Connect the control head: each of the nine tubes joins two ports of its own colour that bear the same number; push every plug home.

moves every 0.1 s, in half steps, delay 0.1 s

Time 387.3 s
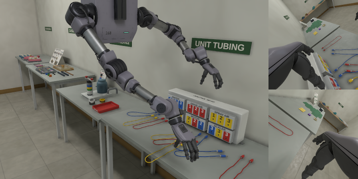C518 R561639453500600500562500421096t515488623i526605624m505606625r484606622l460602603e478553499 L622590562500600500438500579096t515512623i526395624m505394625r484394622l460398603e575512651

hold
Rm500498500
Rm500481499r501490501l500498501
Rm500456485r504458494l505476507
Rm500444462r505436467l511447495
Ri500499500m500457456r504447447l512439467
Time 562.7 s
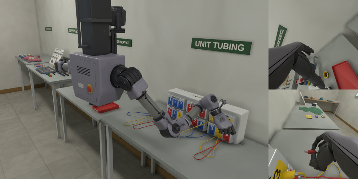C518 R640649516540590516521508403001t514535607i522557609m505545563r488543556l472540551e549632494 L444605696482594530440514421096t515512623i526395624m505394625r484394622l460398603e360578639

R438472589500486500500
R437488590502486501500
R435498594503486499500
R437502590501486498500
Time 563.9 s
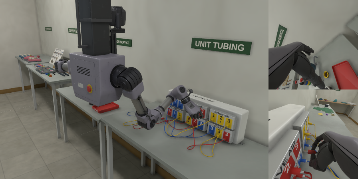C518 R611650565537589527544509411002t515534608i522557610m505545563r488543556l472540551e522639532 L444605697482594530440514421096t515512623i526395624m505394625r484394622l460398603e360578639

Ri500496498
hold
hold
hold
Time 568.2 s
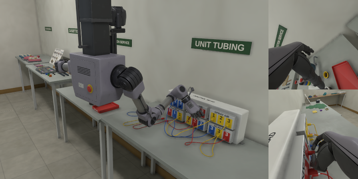C518 R615646570555578530527517405005t514532608i522561609m505543573r489540566l473538559e521637536 L444605697482594530440514421096t515512623i526395624m505394625r484394622l460398603e360578639

R466480475484490516500t499501500r500500499
R478494483482488519500i500500501
R486498488484488520500
R491498492489492517500
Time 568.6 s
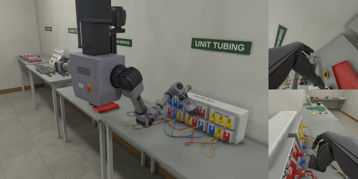C518 R607643564545586525532511406009t516530608i522564609m505543574r489540566l473538560e519638535 L444605697482594530440514421096t515512623i526395624m505394625r484394622l460398603e360578639

hold
R499500497496498502500
hold
R500500500500500500500
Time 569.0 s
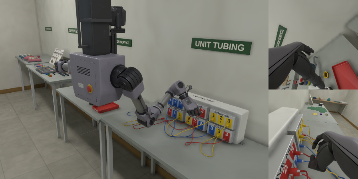C518 R605643563537590522535509407009t515530608i522564610m505543574r489540566l473538560e520637535 L444605697482594530440514421096t515512623i526395624m505394625r484394622l460398603e360578639

B500501500
B500506501
B501516504
R496502502 B502528507
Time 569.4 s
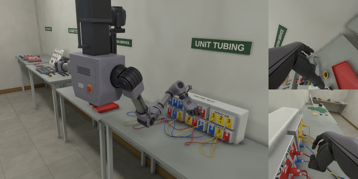C518 R605642563537590522535509407009t515530608i522564610m505543574r489540566l473538560e520637536 L444605697482594530440514421096t515512623i526395624m505394625r484394622l460398603e359578639

B502540509
B502550511
B503558513
B503564515
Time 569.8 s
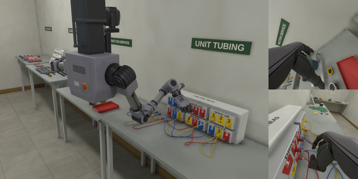C518 R594643578537590523537509407009t515530608i522564610m505543574r489540566l473538560e510637548 L430605708481594530442514420096t515512623i526395624m505394625r484394622l460398603e347578648

B503567515
B503569516
B503569516
B503567516
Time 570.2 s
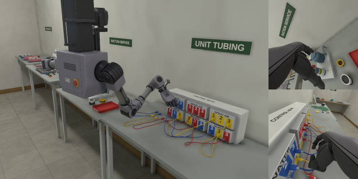C518 R573643604536590525541509409009t515530608i522564610m505543574r489540566l473538560e490637571 L403605726480594529446514417096t515512623i526395624m505394625r484394622l460398603e323578663

B503562514
B503555512
B502546511
B502536509
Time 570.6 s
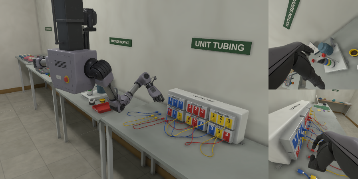C518 R551643628535590526545509411009t515530608i522564610m505543574r489540566l473538560e470637592 L376605744479594528449514415096t515512623i526395624m505394625r484394622l460398603e299578677

B501525506
B501514503
hold
hold
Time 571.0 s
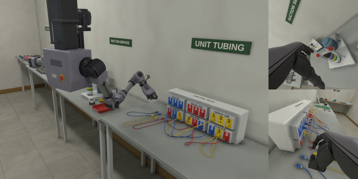C518 R541643639534590527546509412009t515530608i522564610m505543574r489540566l473538560e461637601 L364605751479594528451514414096t515512623i526395624m505394625r484394622l460398603e289578682

hold
hold
hold
hold
